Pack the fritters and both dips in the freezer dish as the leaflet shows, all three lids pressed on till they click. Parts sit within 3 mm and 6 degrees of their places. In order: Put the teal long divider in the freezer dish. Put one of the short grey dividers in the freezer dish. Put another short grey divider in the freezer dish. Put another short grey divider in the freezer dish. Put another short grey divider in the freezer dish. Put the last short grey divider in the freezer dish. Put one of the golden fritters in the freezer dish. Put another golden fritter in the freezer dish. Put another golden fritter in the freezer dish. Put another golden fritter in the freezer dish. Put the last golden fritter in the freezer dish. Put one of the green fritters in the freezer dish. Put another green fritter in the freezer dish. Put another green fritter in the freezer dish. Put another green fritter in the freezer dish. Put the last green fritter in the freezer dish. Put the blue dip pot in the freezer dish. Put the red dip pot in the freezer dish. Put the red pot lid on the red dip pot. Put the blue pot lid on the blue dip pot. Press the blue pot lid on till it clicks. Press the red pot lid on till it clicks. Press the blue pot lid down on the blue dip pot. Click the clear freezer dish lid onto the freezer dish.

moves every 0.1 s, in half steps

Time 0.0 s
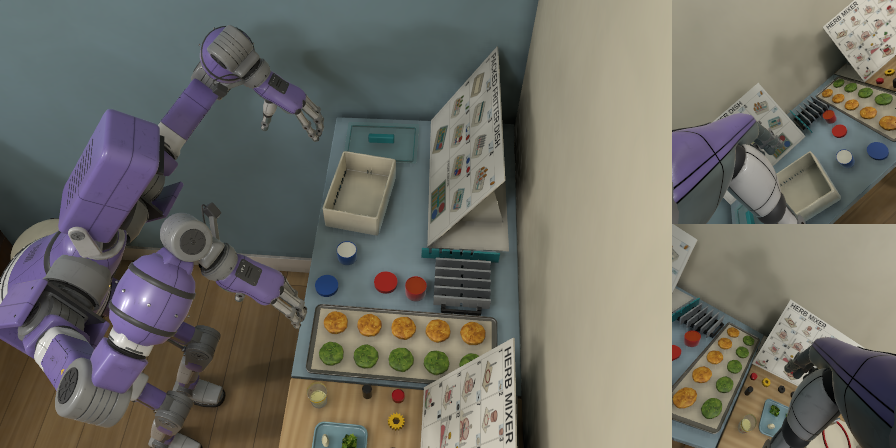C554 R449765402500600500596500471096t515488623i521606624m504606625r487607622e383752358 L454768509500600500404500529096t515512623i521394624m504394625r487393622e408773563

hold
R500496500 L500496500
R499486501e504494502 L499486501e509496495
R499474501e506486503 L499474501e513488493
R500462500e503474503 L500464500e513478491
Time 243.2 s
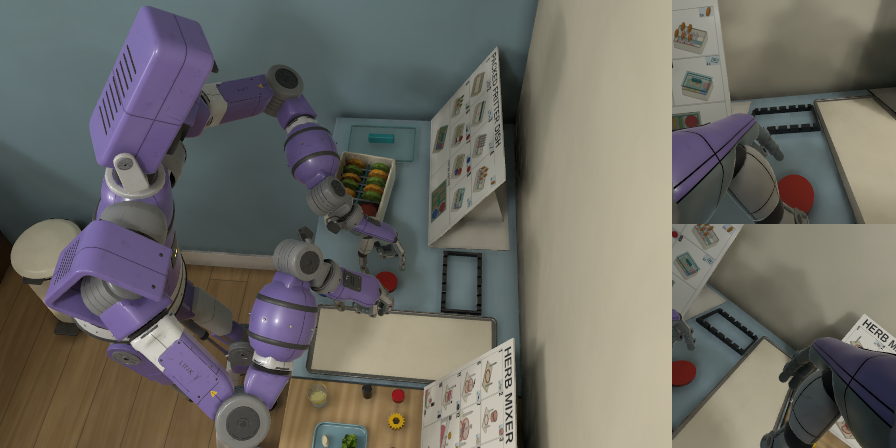C554 R489802419499600500600501493063t515508625i523586625m506585626r490540566e436787359 L501835461506589455401500487044t515494624i515413626m506456574r490460566e445774547

L503548503
L503540500
L500524500
Lt500497500i500501500
Lt500494500i500504500
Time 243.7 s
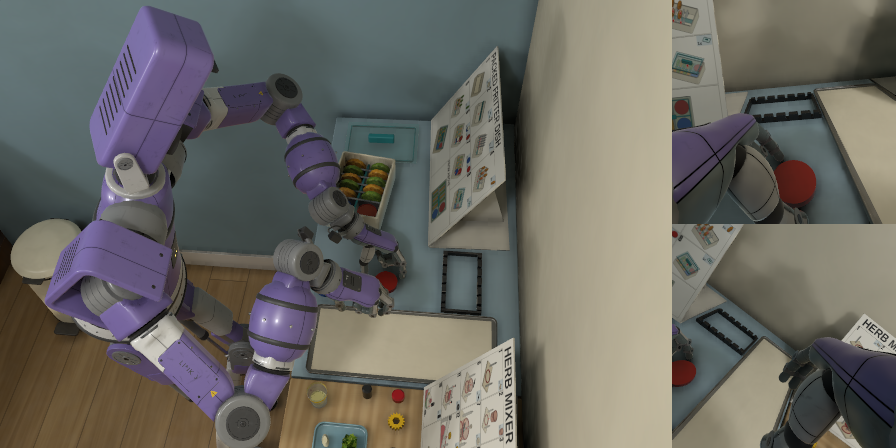C554 R489802419499600500600501493063t515508625i523586625m506585626r490540566e436787359 L501844461506589455401501487044t515493624i515413626m506456574r490460566e444779546

hold
Lt500496500i500504500
Lt499496500i500504500
Li500504500
Lt500497500i500505500
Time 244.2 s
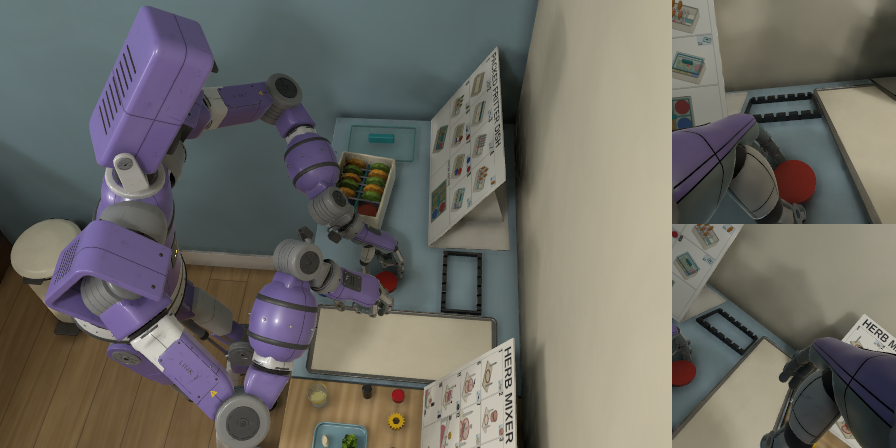C554 R489802419499600500600501493063t515508625i523586625m506585626r490540566e436787359 L501844461506589455401501487034t515487624i515420626m506456574r490460566e444779546

Lt500496500i500505500
Li500502500
Li501503500
Li501504499m500500497r500500498
Lt500495499i501506499r500500497
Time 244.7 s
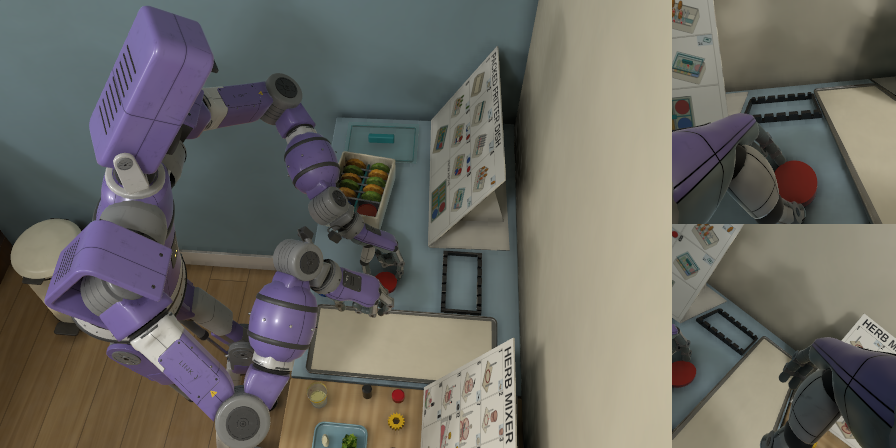C554 R489802419499600500600501493063t515508625i523586625m506585626r490540566e436787359 L501844461506589455401501487032t515486625i515422626m506456573r490460565e444779546

Lm500500497
Li500504500m500500497r500500497
Lr500499498
Lt500495500
L500498500
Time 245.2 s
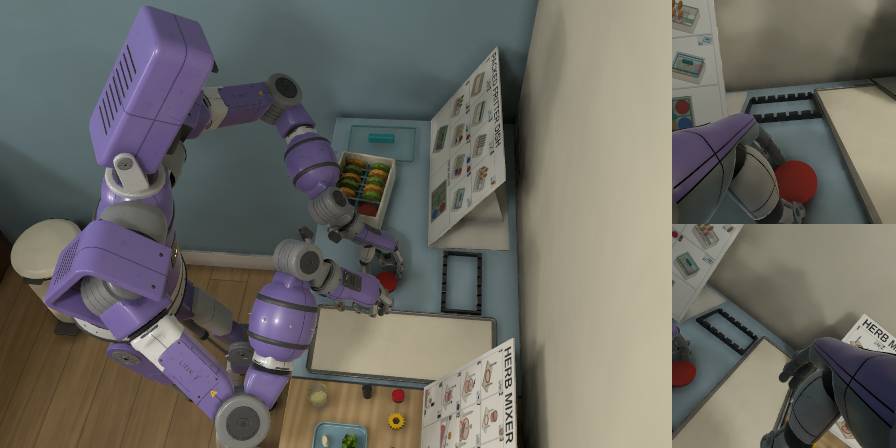C554 R489802419499600500600501493063t515508625i523586625m506585626r490540566e436787359 L501844461506589455401501487031t515486624i515422626m506456569r490459561e444779546

L500480500
L498460510e504474516
L493442542e486454543
L483438576500498500500e461444566
L478436600499486501500e442442576
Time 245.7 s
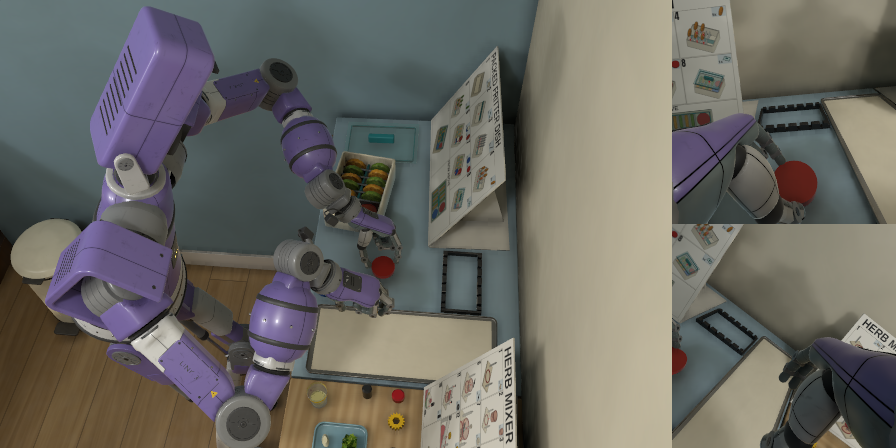C554 R489801419499600500600501493063t515508625i523586625m506585626r490540566e436787359 L500833469507589455401501487031t515485624i515422626m506456569r490459561e441771554

L473442606499476501500e434446570
L472448608501468501500
L474452611501464501500
L474468611500462503500
L475482602499466501500
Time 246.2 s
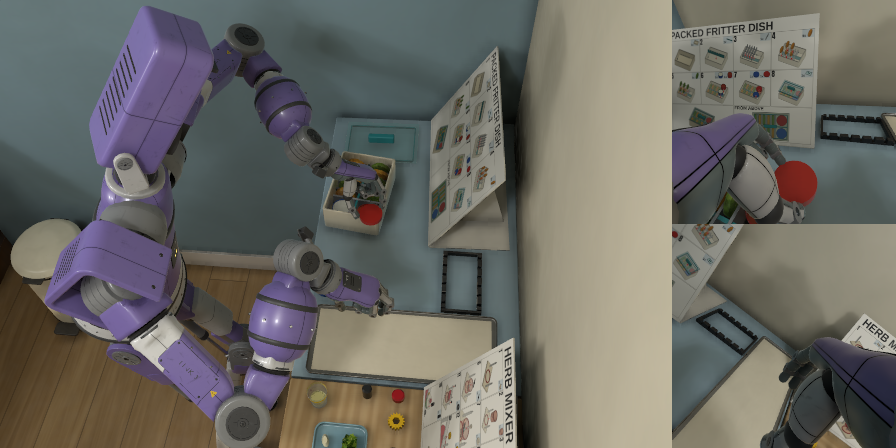C554 R489802419499600500600501493063t515508625i523586625m506585626r490540566e436787359 L494820497518589458408500460031t515485624i515422626m506456569r490459561e423758569

L483492564500480500500
L495498524
hold
hold
L500520500500498500500
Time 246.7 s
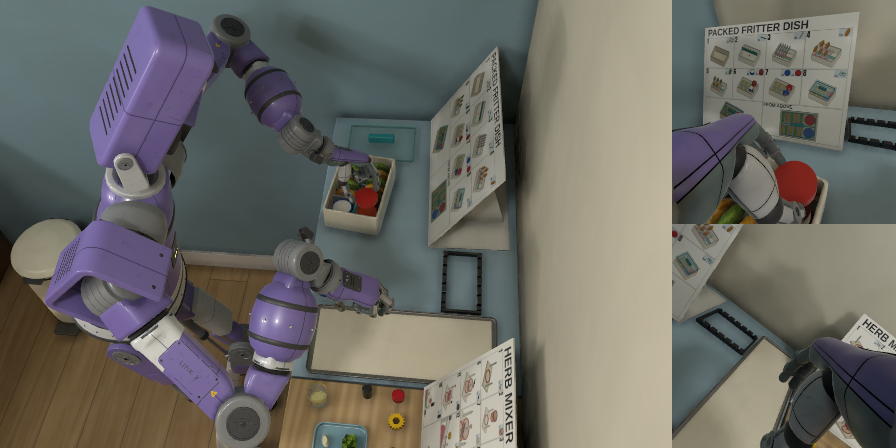C554 R489802419499600500600501493063t515508625i523586625m506585626r490540566e436787359 L492820506522589460412500452031t515485624i515422626m506456569r490459561e417755572

L501540501499498499500
L501554501
L501552501
L499544501
L499532499
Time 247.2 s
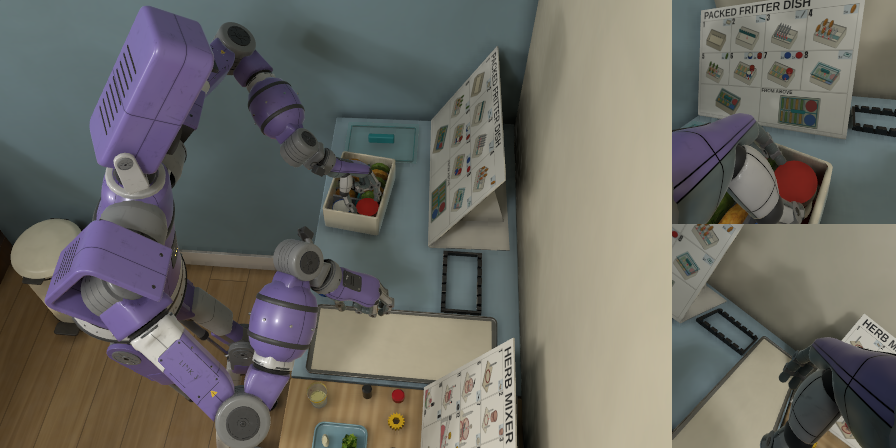C554 R489802419499600500600501493063t515508625i523586625m506585626r490540566e436787359 L492831506523589460413500451031t515485624i515422626m506456569r490459561e419760570

L499516499
L500506500t500497500i500504500
Lt500499500i500501500
Lt500501500i500499500
Lt500501500i500498500
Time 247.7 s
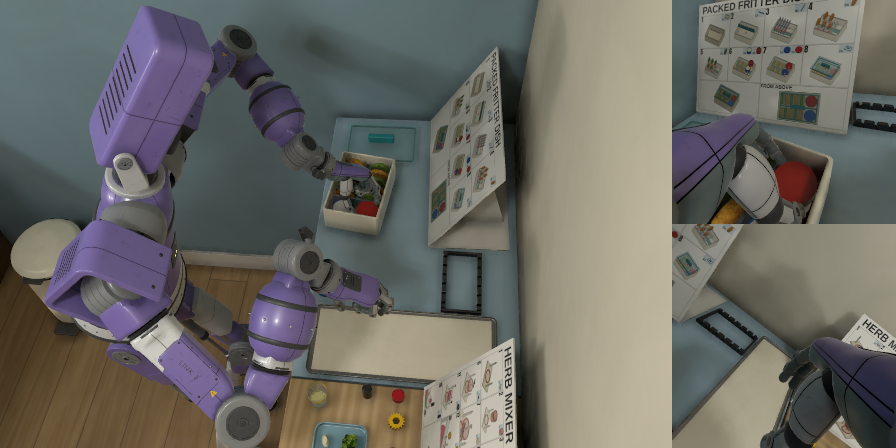C554 R489802419499600500600501493063t515508625i523586625m506585626r490540566e436787359 L492833506523589460413500451032t516486624i515422626m506456569r490459561e419761570

Lt500502500i500498500
Lt500503500i500497500
Lt499504500i500495500
Lt499505500i500495500
Li500494500
